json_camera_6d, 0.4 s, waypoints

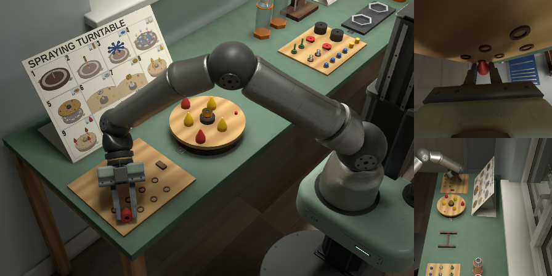R -196 185 1178, 14 99 -9, 98 -12 14, 27. Camera 978, 1 -72 -69
{"arm": {"position": [-0.196, 0.185, 1.178], "rotation": [-0.123, 0.102, 0.987, 0.983, -0.124, 0.135], "gripper": 0.027}}

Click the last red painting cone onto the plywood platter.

{"arm": {"position": [-0.189, 0.120, 1.206], "rotation": [-0.041, -0.254, 0.966, 0.998, -0.054, 0.028], "gripper": 0.024}}
